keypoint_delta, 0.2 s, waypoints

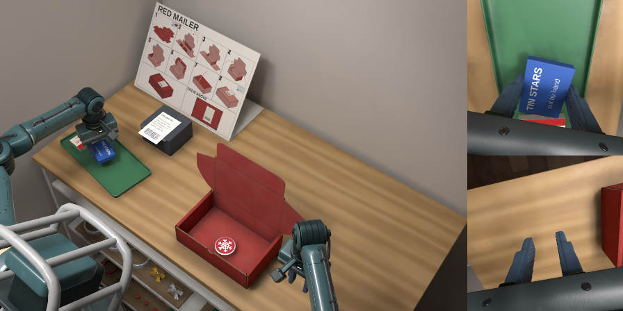R 173 1219 636, 0 100 -1, -80 0 60, 29. L -380 1311 1122, 0 100 0, -86 0 -52, 54. Base. Camera 2141, 1 76 64, 100 -1 0

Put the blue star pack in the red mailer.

R500500500500501499500500499 L532478472500500509500500491 B500500500
